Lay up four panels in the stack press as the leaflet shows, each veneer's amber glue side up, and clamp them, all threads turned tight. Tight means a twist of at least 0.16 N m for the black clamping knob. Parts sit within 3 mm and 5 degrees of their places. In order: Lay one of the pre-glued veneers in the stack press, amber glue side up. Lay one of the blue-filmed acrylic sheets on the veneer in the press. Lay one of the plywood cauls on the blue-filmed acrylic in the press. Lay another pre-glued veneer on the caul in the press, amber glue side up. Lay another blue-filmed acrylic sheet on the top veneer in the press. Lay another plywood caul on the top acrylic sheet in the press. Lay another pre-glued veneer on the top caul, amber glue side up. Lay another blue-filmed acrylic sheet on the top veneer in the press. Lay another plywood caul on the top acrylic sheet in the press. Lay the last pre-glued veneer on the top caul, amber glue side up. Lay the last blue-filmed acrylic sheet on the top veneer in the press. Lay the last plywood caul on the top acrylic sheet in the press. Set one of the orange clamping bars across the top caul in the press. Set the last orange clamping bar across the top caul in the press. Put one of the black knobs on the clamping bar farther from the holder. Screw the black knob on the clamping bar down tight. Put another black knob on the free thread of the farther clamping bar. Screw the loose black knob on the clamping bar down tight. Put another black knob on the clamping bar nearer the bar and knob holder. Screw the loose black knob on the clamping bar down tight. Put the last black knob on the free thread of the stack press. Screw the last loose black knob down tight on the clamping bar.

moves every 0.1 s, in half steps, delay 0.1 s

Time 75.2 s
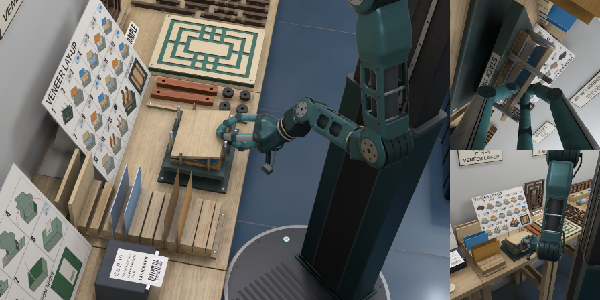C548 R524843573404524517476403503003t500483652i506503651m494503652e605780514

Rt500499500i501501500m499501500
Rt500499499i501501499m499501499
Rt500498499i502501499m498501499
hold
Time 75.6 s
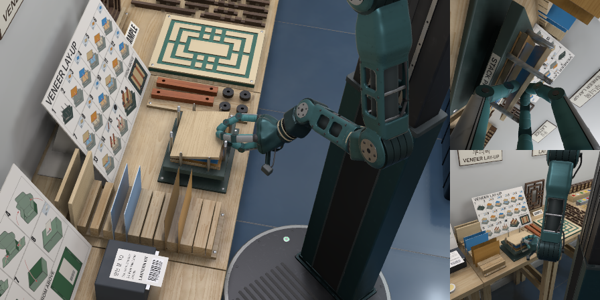C548 R524843573404523517477403503009t500479653i508505651m492505652e605780514

hold
hold
hold
R502500500
R506502500
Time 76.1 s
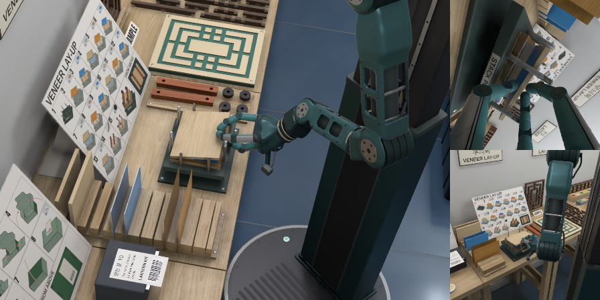C548 R524843573404523517477403503013t500478652i509505651m491505652e605780514

R510502498
R518502496t500501499
R524500494500500496500
R530486495498500488500t500502499
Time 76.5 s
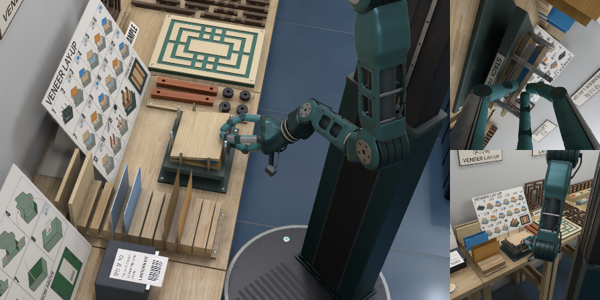C548 R527843573404524517477403503013t500478652i509505651m491505652e603780512

R532468493496498482500
R528450493498490474500t500501501i505503501m495503501
R518442492505480466500i505503502
R504448490517466466500t500503501
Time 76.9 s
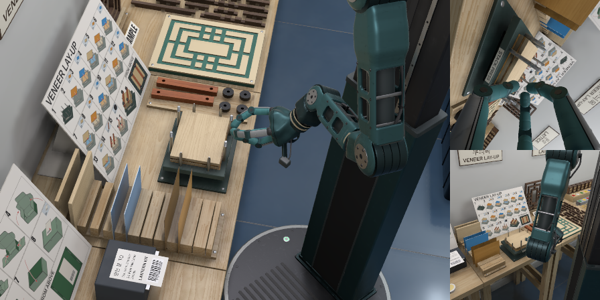C548 R534836571409539512461408502015t500479652i511507651m488507652e601777506

R492460486527452472500t500502500i501501501m499501500
R482472484534440479500t500503499i496498498m504497498
R474480480538430483500t500502500i501500500m499500500
R468484475538426487500t500502500i498499499m502499499
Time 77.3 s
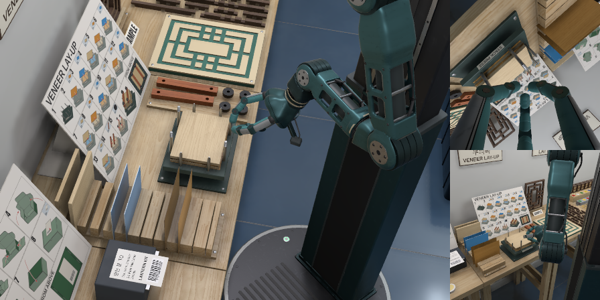C548 R532829567418556490450420467014t500482652i512507652m488507652e609778512

R464486473538426489500t500505498i495497497m505497497
R465486471538426491500t500500501i502501501m499501501
R463488467538424491500t500499501
R461488463538424493500
